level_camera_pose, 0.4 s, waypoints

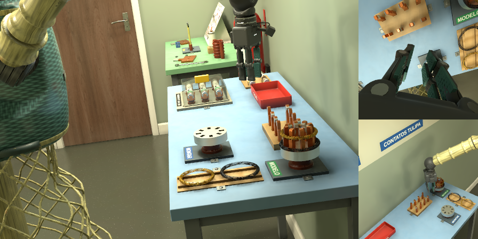R 166 379 1535, -1 100 1, -59 0 -80, 28. Base. Camera 1493, -4 31 95, 99 13 0
R542595634499600501441500420028 B500500500

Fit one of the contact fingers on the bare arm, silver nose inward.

R566615631500600501404500473028
